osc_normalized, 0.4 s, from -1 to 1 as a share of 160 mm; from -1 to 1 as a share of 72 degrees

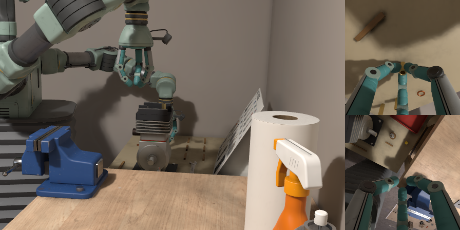R 399 -214 349, 0 0 -100, -25 -97 0, 16, tips 0 -16 147, 14 9 147, -14 8 146. L 565 330 31, 0 0 -100, -36 -93 0, 7, tips 0 12 145, 9 -6 145, -11 -6 145. Base. Camera 314 -1334 494, 16 97 -21, 99 -16 3

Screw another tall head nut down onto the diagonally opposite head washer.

[0.000, 0.000, 0.000, 0.000, 0.000, 0.000, 0.77, 0.000, 0.000, 0.000, 0.000, 0.000, 0.000, 0.000, 0.000, 0.000, -0.050, -0.126, 0.373, 0.000, 0.001, 0.311, 0.84, 0.000, 0.000, 0.000, 0.000, 0.000, 0.000, 0.000, 0.000, 0.000, 0.000, 0.000, 0.000]
